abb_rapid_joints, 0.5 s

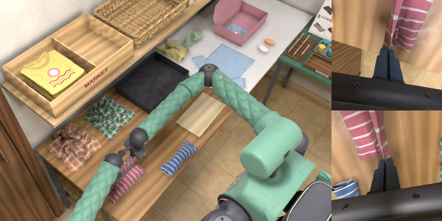R joints 84 18 -94 111 69 -86 2, 653 133 948, 22 2 -98, 97 5 22, 2. L joints 101 63 -114 128 72 -71 -18, 641 299 949, 22 2 -97, -97 -7 -23, 2. Torso joints 698. Base. Camera -25 700 2474, 39 -46 -80, -73 -68 4
T_ROB_R: MoveAbsJ [84.1,18.0,-93.9,111.3,69.3,-86.5,1.8], vmax, fine, tool0;
T_ROB_R: g_MoveTo 1.8;
T_ROB_L: MoveAbsJ [101.2,63.3,-114.3,128.0,71.6,-71.3,-17.8], vmax, fine, tool0;
T_ROB_L: g_MoveTo 1.9;
Set_torso [698.1];
Set_base [0.0,0.0,0.0];

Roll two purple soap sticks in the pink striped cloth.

T_ROB_R: MoveAbsJ [83.3,17.5,-98.2,121.3,58.3,-88.7,13.3], vmax, fine, tool0;
T_ROB_R: g_MoveTo 0.2;
T_ROB_L: MoveAbsJ [97.9,67.8,-116.5,138.8,55.3,-71.4,-7.6], vmax, fine, tool0;
T_ROB_L: g_MoveTo 1.2;
Set_torso [702.3];
